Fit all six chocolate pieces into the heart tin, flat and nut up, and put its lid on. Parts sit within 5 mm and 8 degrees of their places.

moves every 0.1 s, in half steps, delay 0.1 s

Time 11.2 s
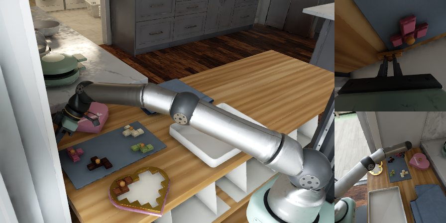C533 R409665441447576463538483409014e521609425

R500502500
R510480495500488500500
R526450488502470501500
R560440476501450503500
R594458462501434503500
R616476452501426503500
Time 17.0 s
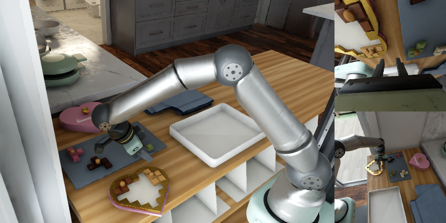C533 R494659430549584524456499590033e543566406

R459504601481500538500e530492565
R459504601481500538500e528498564
R457504600481500538500
R458504599482500536500
R463504590487500529500
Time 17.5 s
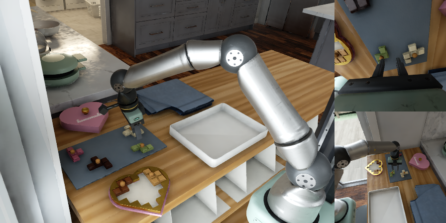C533 R482660458516598508457500590033e550565424

R469506577488500523500
R475514555492500516500
R485516536496500510500
R492510514
R500504504499500502500
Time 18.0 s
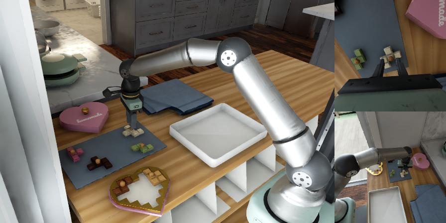C533 R476662475501600500457500590033e551571437

R500500500
hold
R498502499
R501512498
R501522498
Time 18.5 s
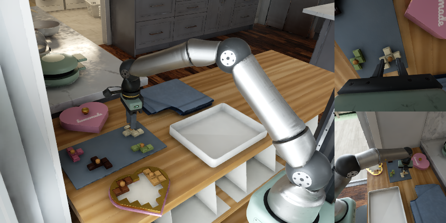C533 R476663475500600500457500590033e551571437

R500522500
R500516500500500500467
R500508500
hold
hold
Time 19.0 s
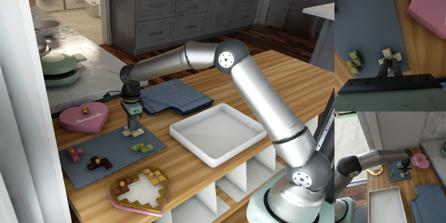C533 R476667475500600500457500590014e550572438

R499494497
R501470487500492500500
R503450469500482500500
R505454435500468500500
R508472404500454500500
